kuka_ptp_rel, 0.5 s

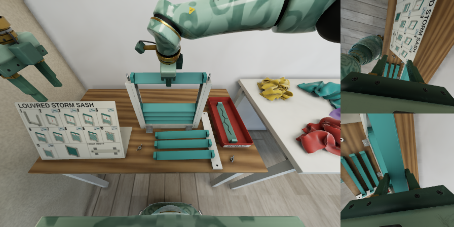R joints 127 7 -111 87 -111 83 -35, 566 6 1061, 43 0 -90, 90 0 43, 42. L joints 139 66 -107 112 -114 128 -90, 415 336 1122, 0 0 -100, 100 0 0, 53. Torso joints 289. Base. Head 0 50. Camera 163 0 1319, 64 0 -77, 0 -100 0

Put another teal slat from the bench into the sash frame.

R: PTP_REL {A1 -5.61, A2 -0.41, A3 -2.66, A4 1.60, A5 -4.44, A6 -4.26, A7 5.78}
R: GRIP(32.6)
